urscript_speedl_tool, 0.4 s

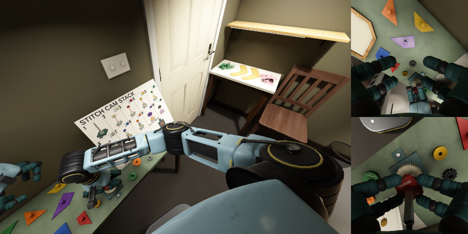R -281 557 121, 0 100 0, -94 0 -35, 19, tips 19 -18 107, 19 17 107, -19 17 108, -19 -18 108. L -473 437 85, 0 100 0, 2 0 100, 36, tips 19 26 111, 19 -26 110, -19 -26 110, -19 26 111. Base. Camera 611, 0 74 68, 100 0 0

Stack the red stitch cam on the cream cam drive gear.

speedl(in_tool([0.000, 0.000, 0.002, 0.00, 0.00, 0.00]), a=5) # right
rq_move(247) # right
set_thumb([0.000, -0.014, 0.012]) # right
set_index([0.000, 0.026, 0.019]) # right
set_middle([0.000, 0.027, 0.020]) # right
set_ring([0.000, -0.024, 0.020]) # right
speedl(in_tool([0.000, 0.000, 0.000, 0.00, 0.00, 0.00]), a=5) # left
rq_move(174) # left
set_thumb([0.000, 0.000, 0.000]) # left
set_index([0.000, 0.000, 0.000]) # left
set_middle([0.000, 0.000, 0.000]) # left
set_ring([0.000, 0.000, 0.000]) # left
set_base([0.000, 0.000, 0.000])
